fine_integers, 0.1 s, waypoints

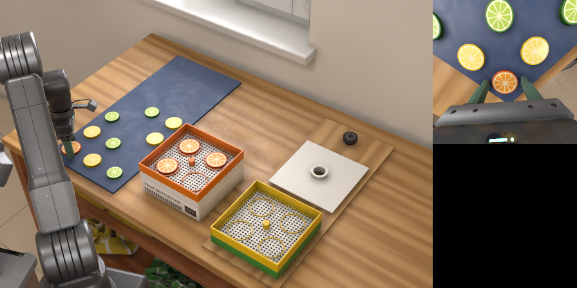R 529 251 24, 0 0 -100, -91 -41 0, 70. Base. Camera -714 -621 1352, 69 24 -68, 28 -96 -4
52902,25064,2450,26364,-17069,-84,7009,0,0,0

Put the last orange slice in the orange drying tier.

52826,25095,2443,26360,-17082,-77,5209,-13,-25,0
